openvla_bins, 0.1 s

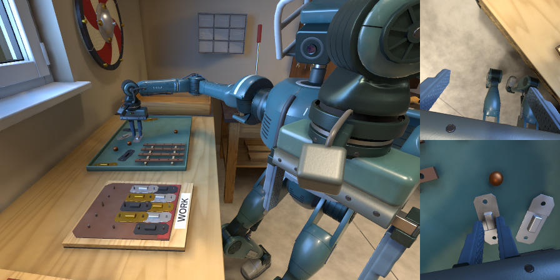R -337 -31 956, -2 89 46, -100 0 -4, 19. L 120 107 244, -2 89 46, -58 -39 72, 110. Base. Camera 455, 2 -89 -46

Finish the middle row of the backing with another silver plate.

128 130 129 128 128 128 43 128 128 128 128 128 128 255 128 128 128
